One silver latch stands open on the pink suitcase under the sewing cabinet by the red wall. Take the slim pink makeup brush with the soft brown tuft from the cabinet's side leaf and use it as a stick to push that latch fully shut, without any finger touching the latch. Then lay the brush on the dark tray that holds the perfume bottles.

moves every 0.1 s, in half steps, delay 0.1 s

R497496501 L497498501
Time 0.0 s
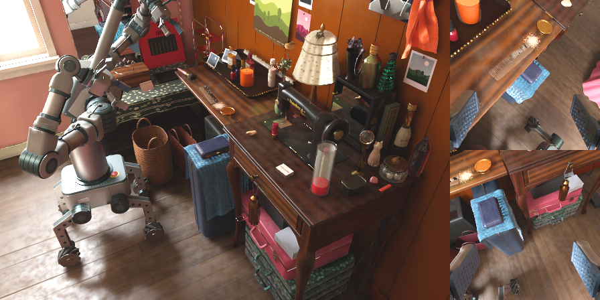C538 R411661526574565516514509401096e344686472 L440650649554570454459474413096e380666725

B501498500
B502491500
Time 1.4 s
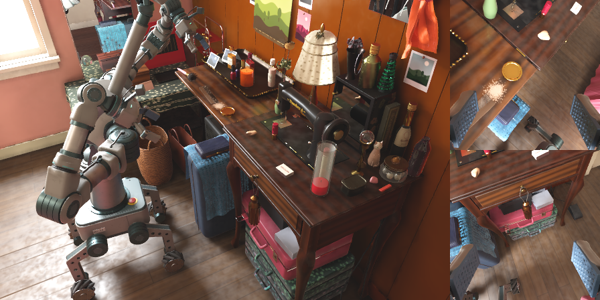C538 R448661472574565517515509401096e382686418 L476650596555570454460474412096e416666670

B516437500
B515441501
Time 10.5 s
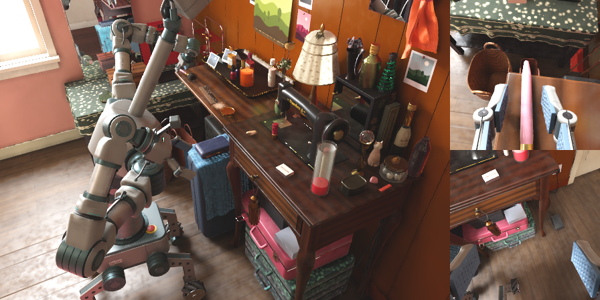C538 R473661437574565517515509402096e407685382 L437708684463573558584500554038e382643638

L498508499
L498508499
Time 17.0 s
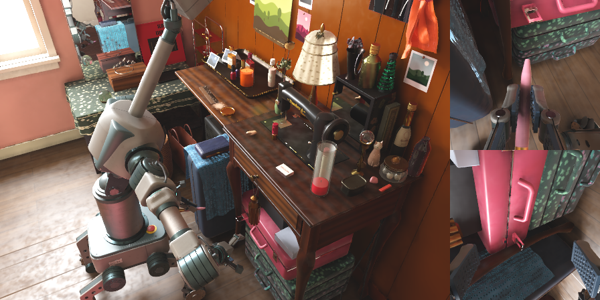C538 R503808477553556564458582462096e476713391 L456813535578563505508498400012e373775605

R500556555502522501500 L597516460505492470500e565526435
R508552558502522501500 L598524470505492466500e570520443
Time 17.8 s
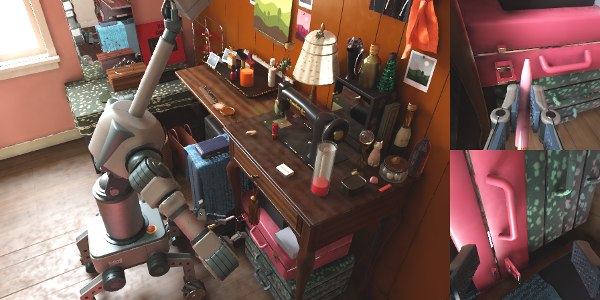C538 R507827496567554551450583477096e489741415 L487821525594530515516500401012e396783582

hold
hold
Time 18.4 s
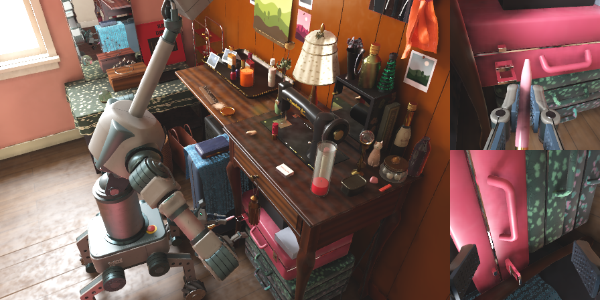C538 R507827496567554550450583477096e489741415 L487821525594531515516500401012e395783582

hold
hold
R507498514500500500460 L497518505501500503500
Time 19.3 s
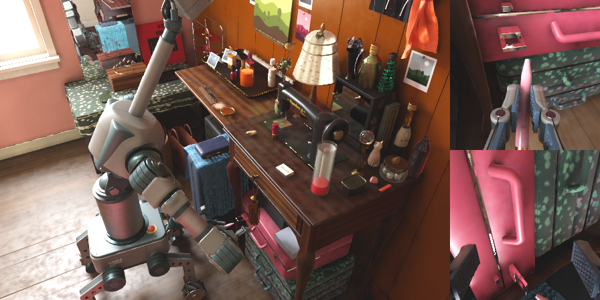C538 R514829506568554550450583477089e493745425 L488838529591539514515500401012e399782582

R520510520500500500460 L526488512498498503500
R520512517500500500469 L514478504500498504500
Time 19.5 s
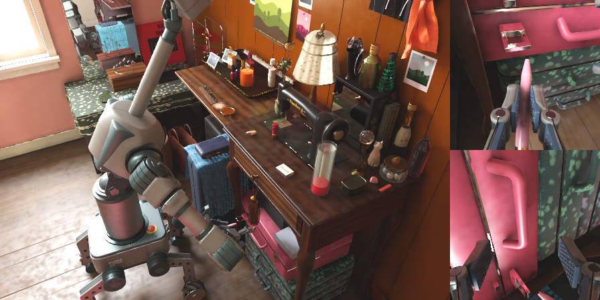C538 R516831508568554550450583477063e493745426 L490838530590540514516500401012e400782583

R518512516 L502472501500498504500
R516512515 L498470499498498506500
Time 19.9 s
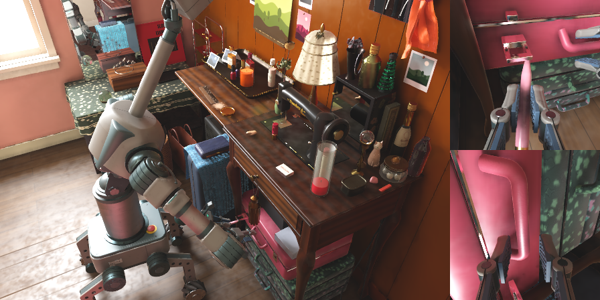C538 R520834512568554550450583477032e494747430 L492833531589544515517500401012e400782584

R503498502500500500468 L504474500499498509500
R498496499 L506472502499498509500
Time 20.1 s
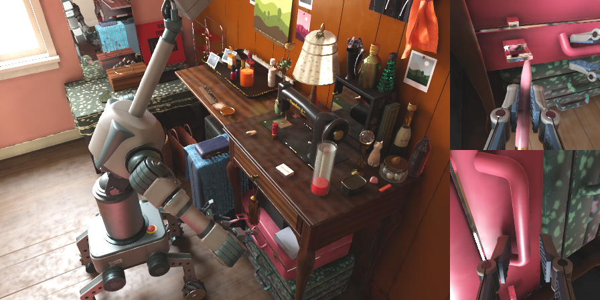C538 R522835513567554550450583477032e494748431 L492831531587547516518500402012e400782584

L508472503498496511500
L510474504496496510500
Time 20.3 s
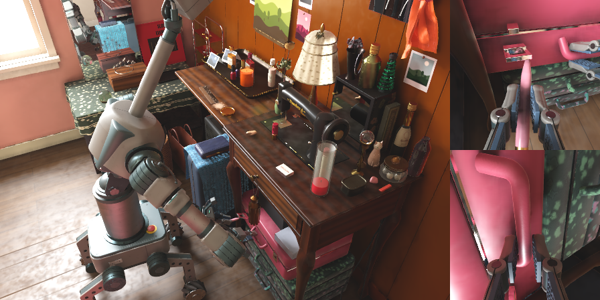C538 R522835513568554550450584478013e494748431 L493827531584551517519500402012e401782584

L511476505497496508500
L514478504499498509500
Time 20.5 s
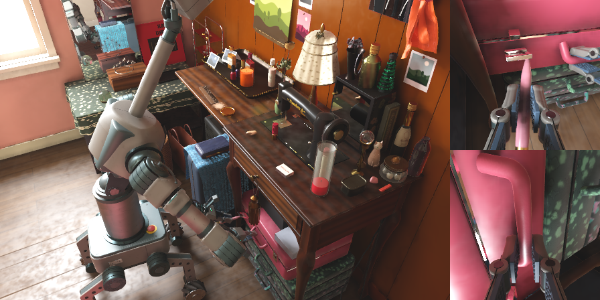C538 R522835513568554550450584478013e494748431 L494825531582555517521500402012e402782584

L516478505498498511500
L517478506498496511500
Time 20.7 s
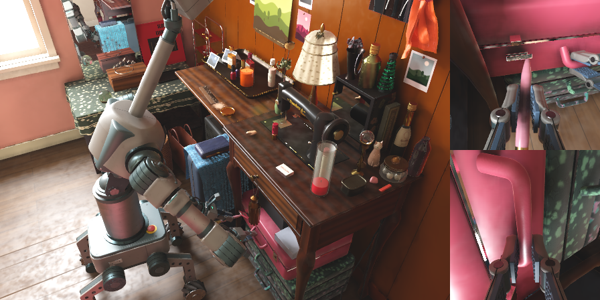C538 R522835513568554550450584478013e494748431 L495824532580557518522500402012e402782584

L517480506496496510500
L517484506496498510500
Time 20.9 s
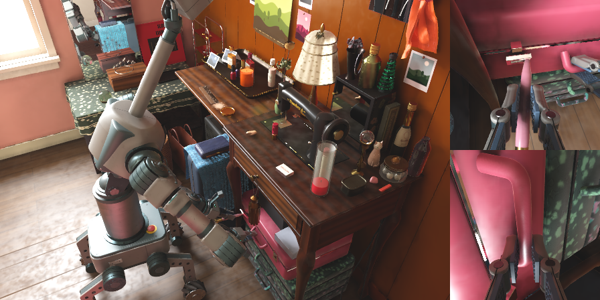C538 R522835513568554550450584478013e494748431 L497822532578560518523500403012e404782584

L516488508499498509500
L511490505498498506500
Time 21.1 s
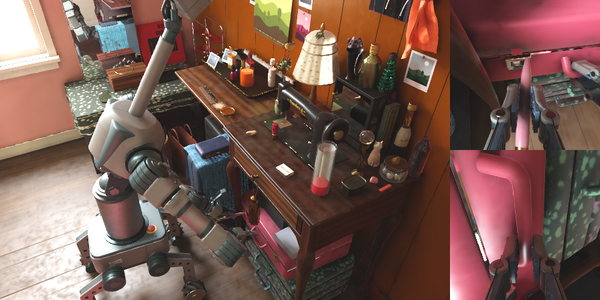C538 R522835513568554550450584478013e494748431 L500820533575564518524500403012e407781583

hold
hold
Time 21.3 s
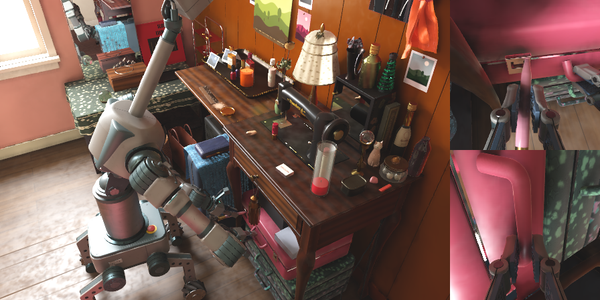C538 R522835513568554550450584478013e494748431 L501820534573565519524500403012e408781583

hold
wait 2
L498496499
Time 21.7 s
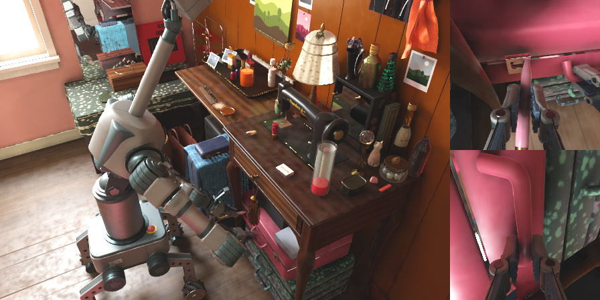C538 R522835513568554550450584478013e494748431 L501819533573565518524500403012e408781583

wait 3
L499496502
R496500500 L498496503
R496506500 L501496506
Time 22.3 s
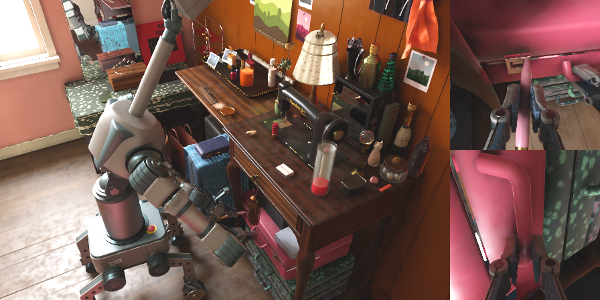C538 R522835513568554550450584478013e494748431 L501819534573565518524500403012e407781583

R496510500 L507498504
R494514498 L511498505
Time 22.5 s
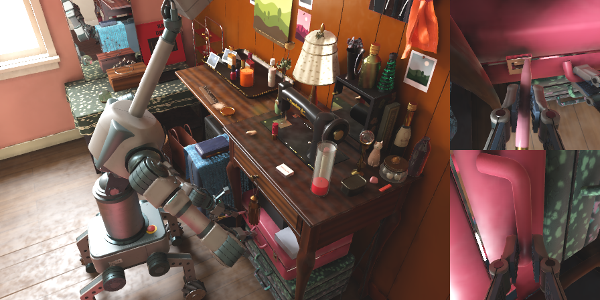C538 R522835513568554550450584478013e494748431 L501819534573566518524500403012e408781583

R490516496 L517498506
R487518494 L521496508
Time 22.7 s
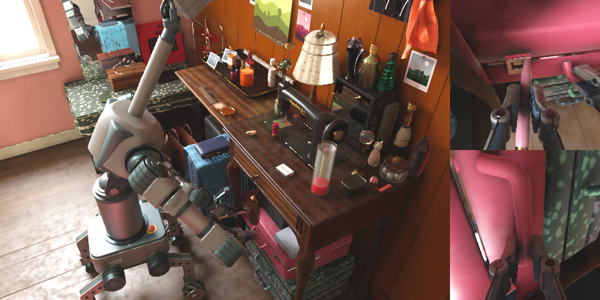C538 R522835513568553550451584478013e494748431 L501819534573566518524500403012e408781583

R483520494e499508509 L524496511
L526496512
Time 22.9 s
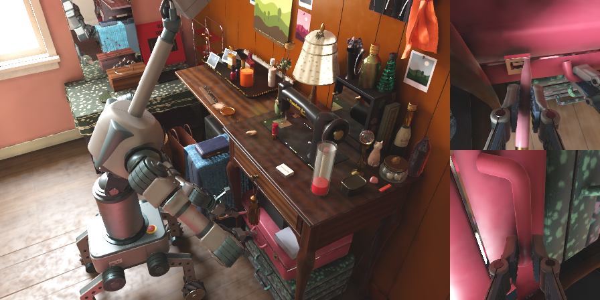C538 R522835513569552551452585479013e494748432 L502819534572567518524500403012e409781583

hold
L520496510
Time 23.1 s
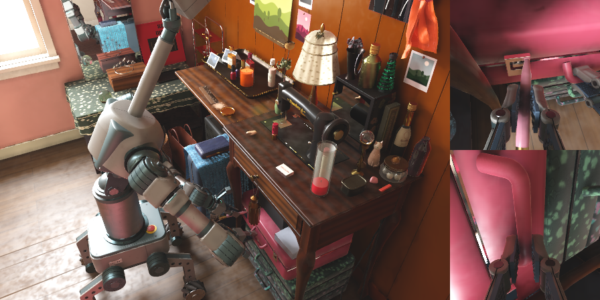C538 R522835513569552551452585479013e494748432 L502819534572567518524500403012e409781583

hold
R483518494 L518496509
R485514493 L508496505
R489510495497500505518 L496496500
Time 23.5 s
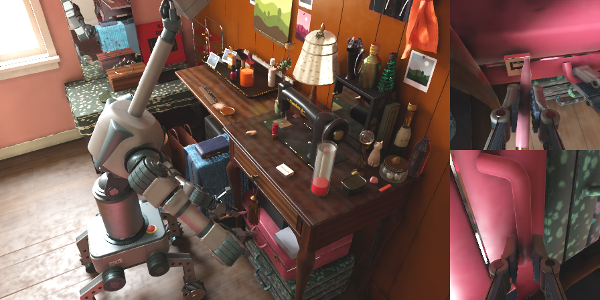C538 R522835513569552551452585479013e494748432 L502819534572567518524500403012e409781583

R492504497 L474492495
R496500500 L452488490
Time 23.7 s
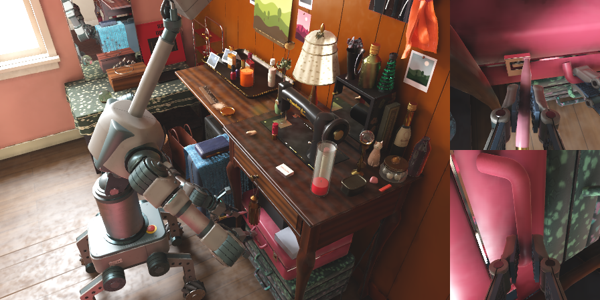C538 R522835513569552551452585479013e494748432 L502819534573566518524500403012e408781583

R502490501 L430472486501502498500
R498490499 L416456482
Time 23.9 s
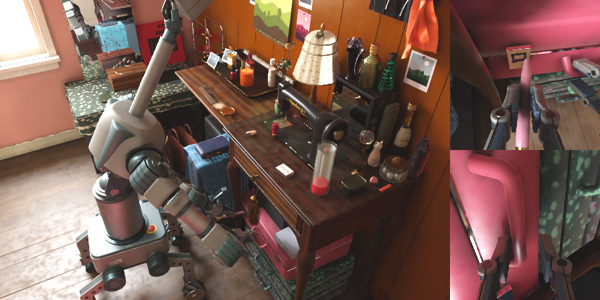C538 R522836513568554550450584478031e494748431 L497818533573566518524500403012e405782583

R483484489 L429432481500506500500
R469474478 L454410480500508500500
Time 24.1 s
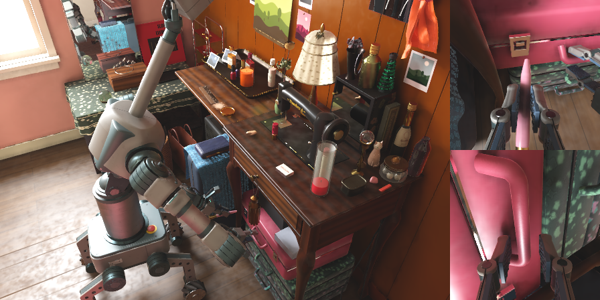C538 R522835513568554550450584478031e494748431 L488814531574565517523500403012e399782585

R456468469 L472394480500510500500
R449466465500498500500e490482463 L482390479501512498500
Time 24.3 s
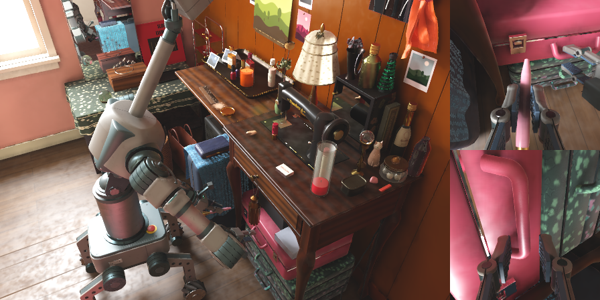C538 R518831509568554550450584478031e493746426 L482802528575565514519500402012e398782585

R445468463500496500500e490480463 L487388480501512498500
R444472462500494500500e486482463 L489388481501512498500
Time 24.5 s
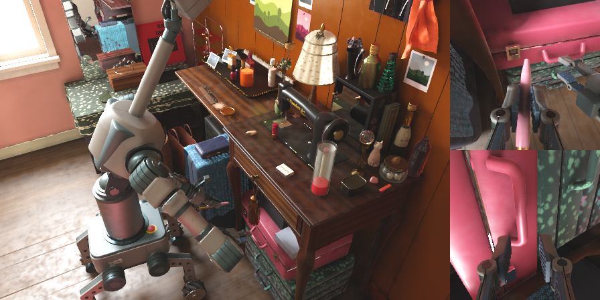C538 R512828506567554550450583477031e492743422 L481790526575565511514500401012e400782583

R439478461500492500500 L489390481500512500500
R441480462500492500500 L489396481500510500500
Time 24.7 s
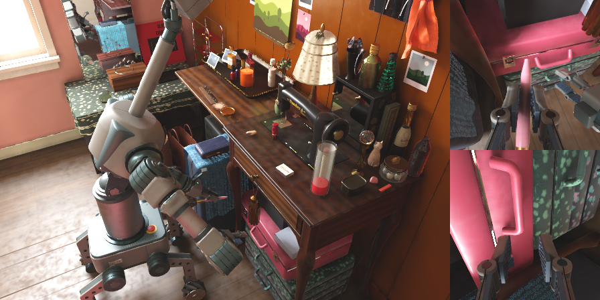C538 R507826502566555551450583476031e491742419 L480781525576564508511500401012e402782581

R448484467500492500500 L491416485500508500500
R457486475501494498500 L494440491501506498500
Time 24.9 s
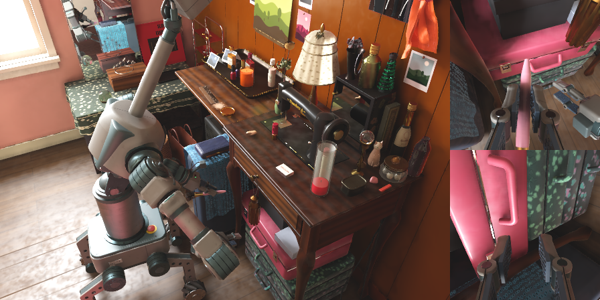C538 R499824497564555554450583474031e487740413 L478768522576565505506500400012e409781575

R474490486 L498468496501504498500
R489496495500498500500 L498488499
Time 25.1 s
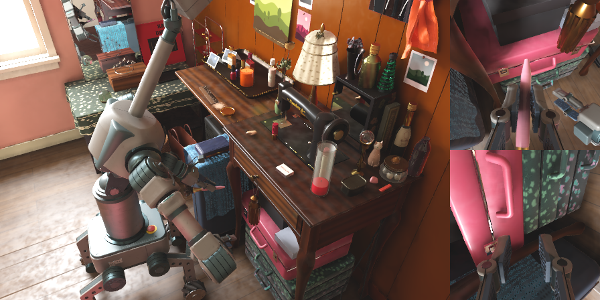C538 R495822495563554555451583473031e486740411 L478763521577564503504500400012e411781573

hold
hold
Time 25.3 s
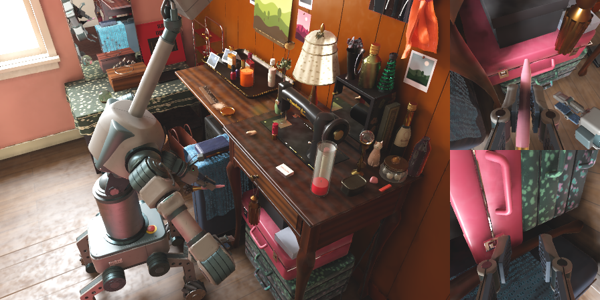C538 R495822495563554555452583473031e486740411 L478763521577564503504500400012e411781573

R500496500
R502490501 L498492499e510492504
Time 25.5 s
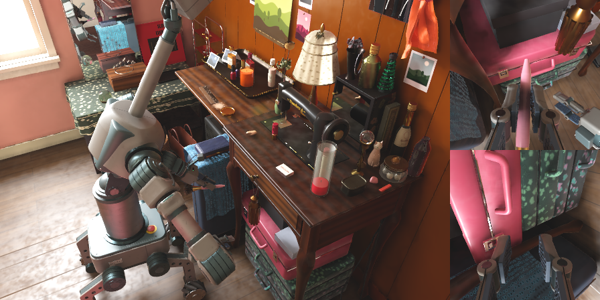C538 R495822494563554556452583473031e486739411 L478763521577564503504500400012e411781573

R503480502e480492487 L500482500e515482507
R503470502499500497500e465486480 L500470500e512470510
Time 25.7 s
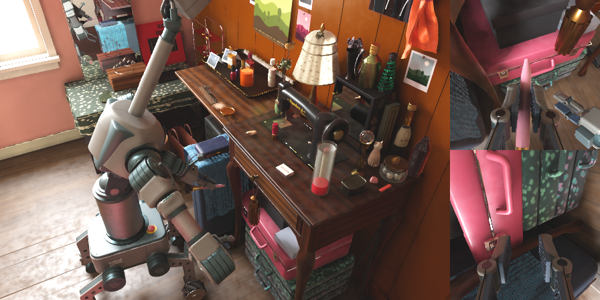C538 R495821495563554556452583473031e486739411 L478762521577564503504500400012e412780573

R500462500e464476482 L497460501501500498500e510458511
R500454500501500498500e468466484 L497454501e510450514
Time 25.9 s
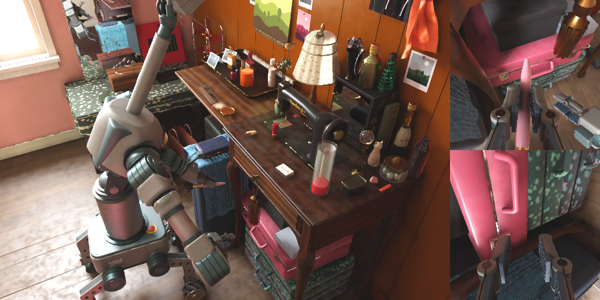C538 R496817495564554555453584473031e480736407 L478757521577563503504501400012e414775575

R500448500e468462484 L499448502e512446510
R499444502e470458483 L499444502e513444509
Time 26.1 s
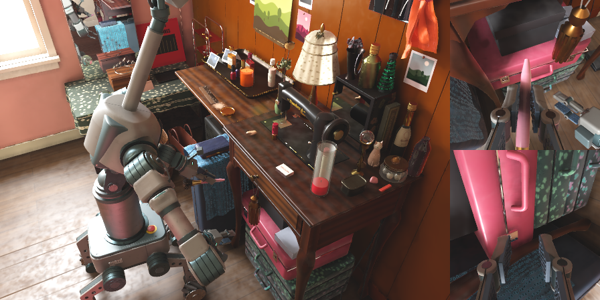C538 R496813495564553556453584473031e479734406 L478753521577563504504501400012e415772575

R499446502e474458488 L497446501e511444509
R497452501e478460493 L497454501e504446512
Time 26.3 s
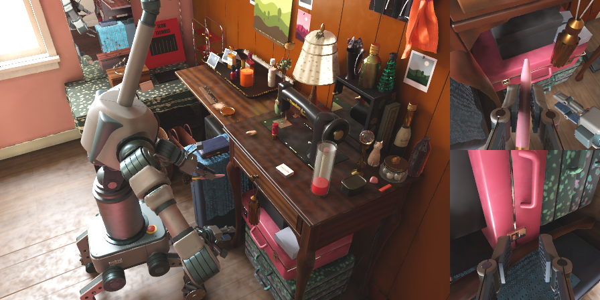C538 R496807495564553556453584473031e475729405 L478747521577563504504501400012e416766576

R497456501e482462495 L498458499500500500500e501448513
R499456502e482462495 L498454499e502448511
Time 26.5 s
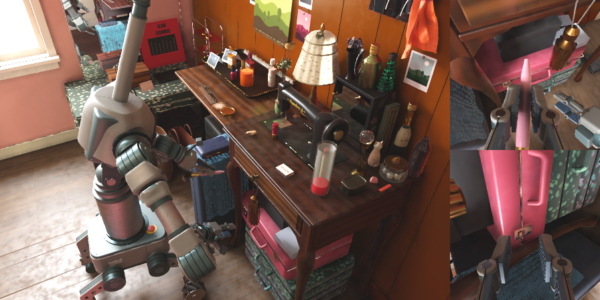C538 R496801495564553556453584473031e472722403 L478741521577563504504501400012e417757578

R500454500e482462495 L497452501e504446512
R498456499e483462496 L499456502e501446513
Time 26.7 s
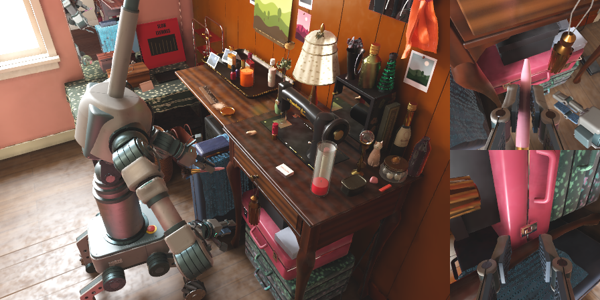C538 R496796495564553556453584473031e469718403 L478736521577563504504501400012e417751579

R497456501e483462496 L499456502e501446513
R497454501e483462496 L497454501e502446511
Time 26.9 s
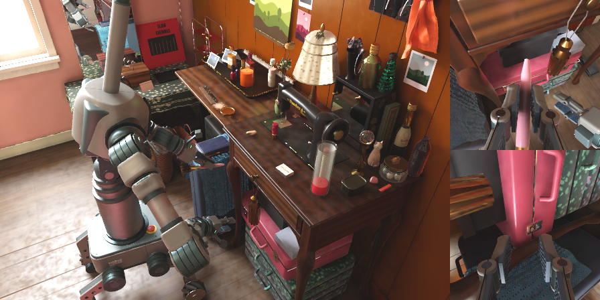C538 R496792495564553556453584473031e468714402 L478732521577563504504501400012e418745580

R497456501e483462496 L497456501e501446510
R497456501e484462499 L497456501e501446510
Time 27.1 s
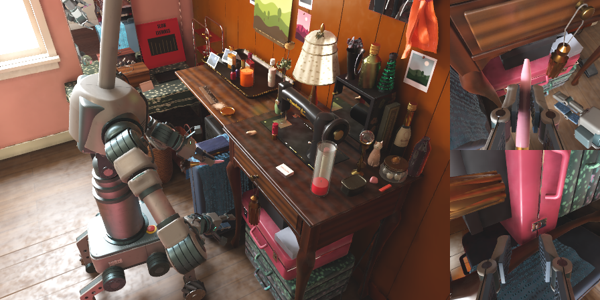C538 R496787495564553556453584473031e466709402 L478727521577563504504501400012e418739581

R497456501e483462496 L497456501e502446511
R498454499e483462496 L497454501e504446509
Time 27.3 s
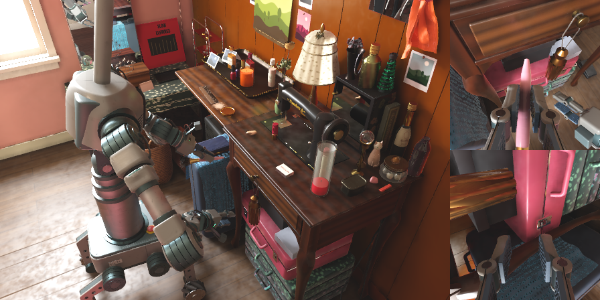C538 R496783495564553556453584473031e465707402 L478724521577563504504501400012e418736581

R497456501e483464496 L497456501e504446509
R497458501e485464498 L499458502e502446511
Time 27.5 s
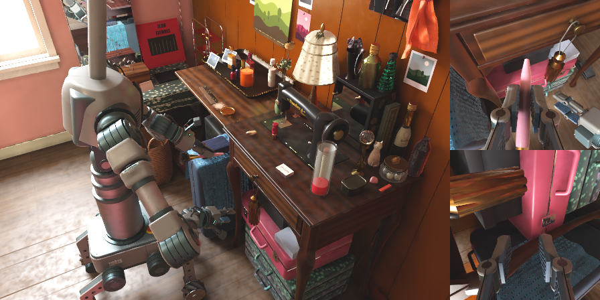C538 R496779495564553556453584473031e463703401 L478719521577563504504501400012e418731582

R497458501e484464499 L499460502e501446510
R496458500e482464498 L497458501e501446510
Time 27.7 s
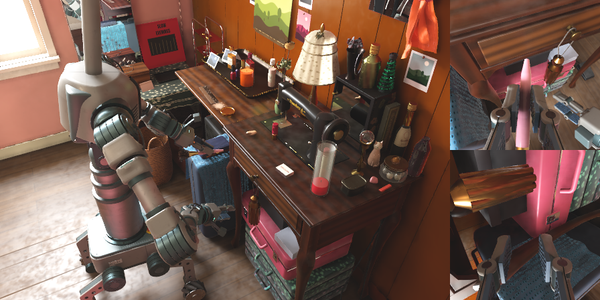C538 R496775495564553556453584473031e461699401 L478715521577563504504501400012e418725584

R497456501e482464498 L496456500499500502500e504444509
R497456501e481464497 L497456501e505442510
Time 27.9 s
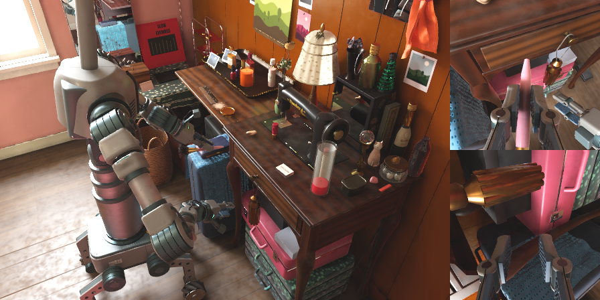C538 R496769495564554556453584473031e458694400 L478710521577564504504501400012e419716585

R496458500e479466496 L497456501e504442512
R496462500499500502500e478468498 L497462501e503442514
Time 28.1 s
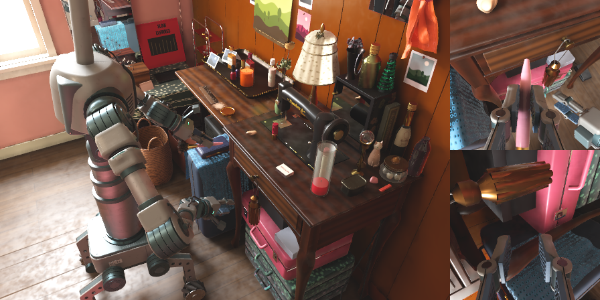C538 R495765495563554556453584473031e456690400 L478705521577564504504501400012e419710586

R498470499e477474502 L497470501e500446514
R497480501e478486500 L499480502e503458514
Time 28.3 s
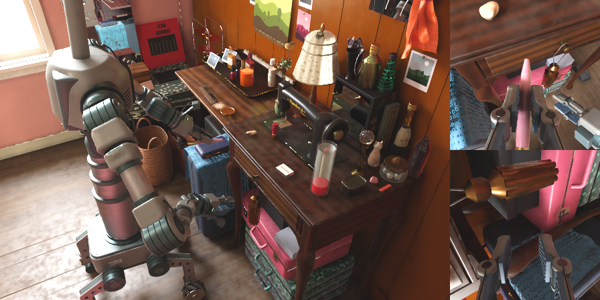C538 R495762495563554555452583473031e453687400 L478702521577564504504501400012e419704588

R496490500e481498497 L499490502499500502500e508476510
Re488504497 Le508492505
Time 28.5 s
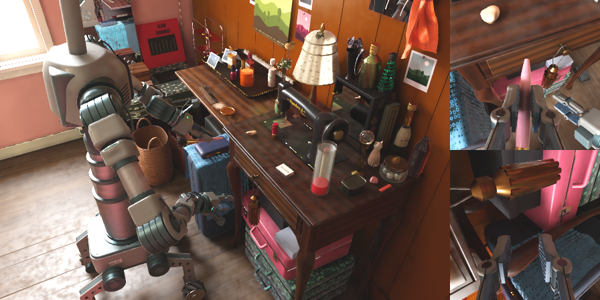C538 R495761495563554555452583473031e452686400 L478701521577564504504501400012e419702589

hold
hold
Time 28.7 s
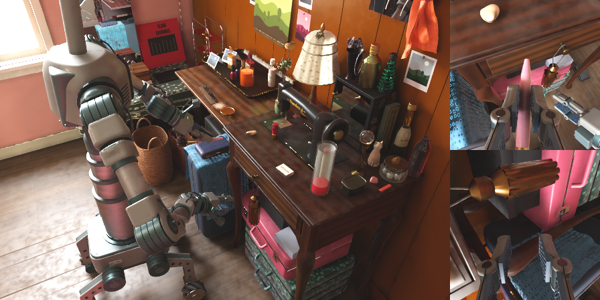C538 R495761494563555555452583473031e450687400 L478702521576565504504500400012e420701589

hold
R499494502500500500500 L503482518500498500500
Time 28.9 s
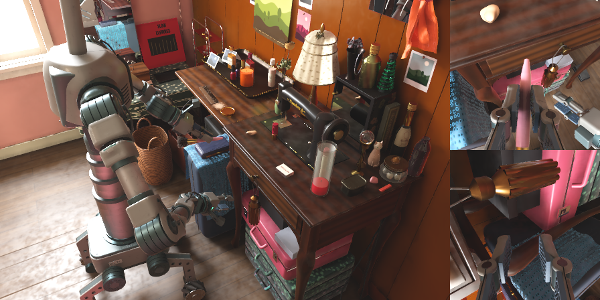C538 R495761494563554555452583473031e450687399 L478701521576565504504500400012e420701589

L510466537498496499500
L519456562498492499500
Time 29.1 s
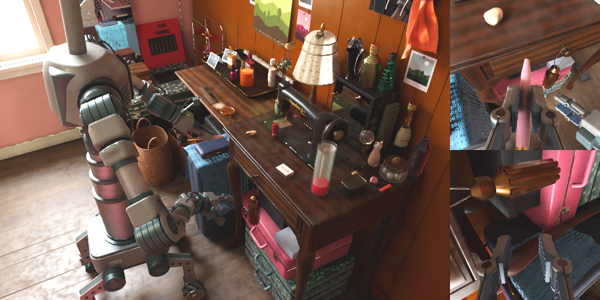C538 R495761494563555555452583473031e450687399 L479699524576565504505500400012e420700590

L525450583501488498500
L530454595500488500500
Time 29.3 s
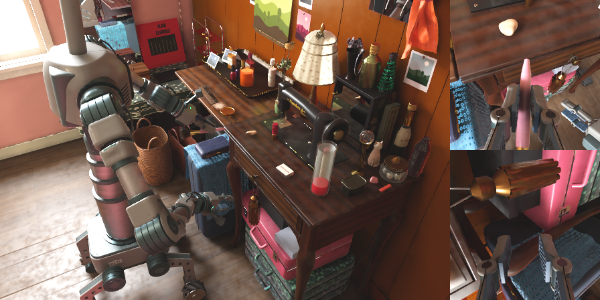C538 R495761495563555555452583473031e450687399 L482694533576564507510500400012e421697596

L533464600500490500500
L534476603500490500500
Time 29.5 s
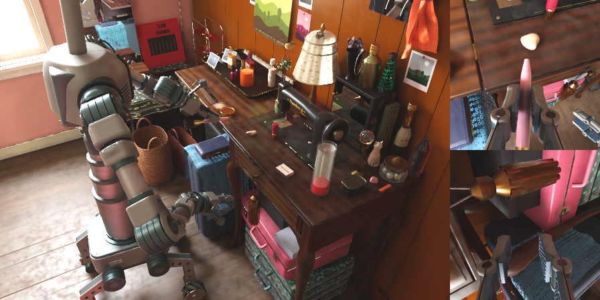C538 R495761495563555555452583473031e450687399 L485691541576565509513499401012e421695600

L536480604501490498500e474478559
L536484604500490500500e472480555
